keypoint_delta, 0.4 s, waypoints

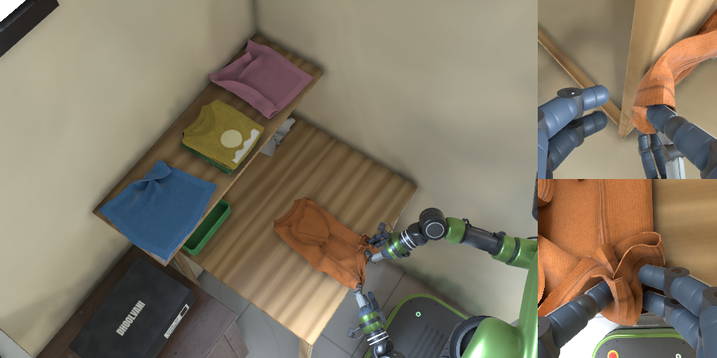R 257 1658 562, -50 84 21, 57 14 81, 18, tips 0 -18 145, 12 17 146, -12 17 146. L 224 1675 424, -6 50 87, -55 -74 39, 30, tips 0 24 146, 12 -23 146, -12 -23 147. Base. Camera 2493, -4 90 44, 100 4 0

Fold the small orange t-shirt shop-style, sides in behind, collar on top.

R487500509498499497503500504t500499500i500500500m500500500 L501500499497496503502503499t500500500i500500500m500500500 B487500500
